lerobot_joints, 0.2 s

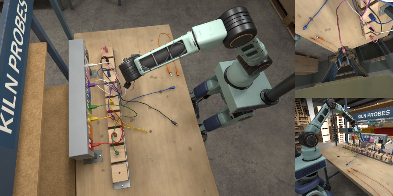R joints -12 37 -11 84 -32 75 -59, 542 -128 239, -16 -62 -77, 97 -26 0, 12. Torso joints 383. Base. Camera 614 405 1008, -11 -40 -91, -98 17 4
{"j1.pos": -12.1, "j2.pos": 37.2, "j3.pos": -11.0, "j4.pos": 84.5, "j5.pos": -32.5, "j6.pos": 75.0, "j7.pos": -59.1, "grip.pos": 9, "t1.pos": 383.1, "forward.pos": 0.0, "left.pos": 0.0, "turn_left.pos": 0.0}

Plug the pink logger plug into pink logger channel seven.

{"j1.pos": -12.9, "j2.pos": 28.4, "j3.pos": -9.1, "j4.pos": 94.6, "j5.pos": -40.5, "j6.pos": 64.1, "j7.pos": -69.0, "grip.pos": 0, "t1.pos": 383.1, "forward.pos": -0.1, "left.pos": 0.0, "turn_left.pos": 0.0}
